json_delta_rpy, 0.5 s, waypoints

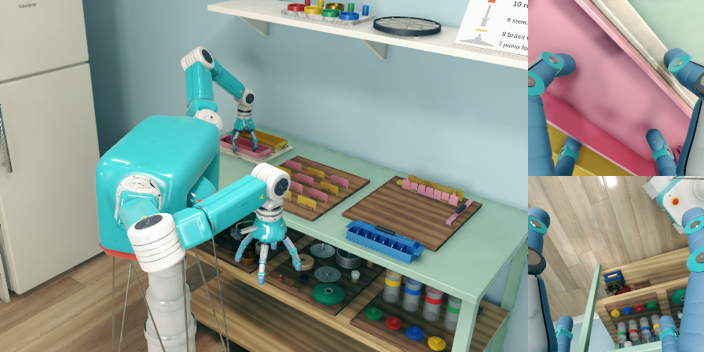R 391 -315 206, 0 0 -100, 0 100 0, 126, tips 0 -73 123, 72 0 123, 0 72 123, -72 0 123. L 68 728 33, 0 -2 -100, -44 -90 2, 98, tips 0 57 123, 51 0 123, 0 -54 124, -51 0 123. Base. Camera 618 -1456 1006, -19 88 -44, 98 22 2

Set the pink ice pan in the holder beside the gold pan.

{"right": {"position": {"x": 0.1, "y": 0.3, "z": 0.1}, "rotation": {"roll": 0.0, "pitch": 0.1, "yaw": 0.0}, "middle": {"middle_x": 0.0, "middle_y": -0.1, "middle_z": 0.0}, "ring": {"ring_x": 0.1, "ring_y": 0.0, "ring_z": 0.0}}, "left": {"position": {"x": 0.8, "y": 1.7, "z": 16.1}, "rotation": {"roll": 0.1, "pitch": -0.1, "yaw": 0.0}, "grip": 0.83, "thumb": {"thumb_x": 0.0, "thumb_y": -2.4, "thumb_z": 0.5}, "index": {"index_x": 2.5, "index_y": 0.0, "index_z": 0.1}, "middle": {"middle_x": 0.0, "middle_y": -10.1, "middle_z": -2.0}, "ring": {"ring_x": -2.5, "ring_y": 0.0, "ring_z": 0.1}}}
